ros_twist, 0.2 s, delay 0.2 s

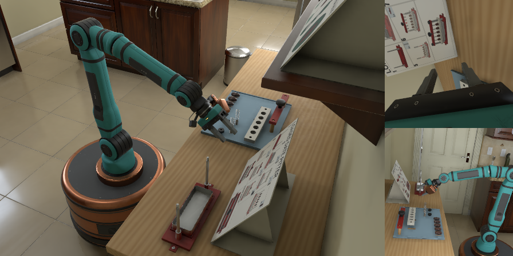R 699 100 117, 77 19 -62, -59 -16 -79, 60. Base. Camera 1278 -783 948, -52 60 -61, 75 66 1

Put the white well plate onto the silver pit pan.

twist: {linear: {x: 0.000, y: 0.233, z: -0.005}, angular: {x: -0.11, y: 0.72, z: 0.05}}
gripper: {position: 0.060}
cmd_vel: {linear: {x: 0.000, y: 0.000}, angular: {z: 0.00}}
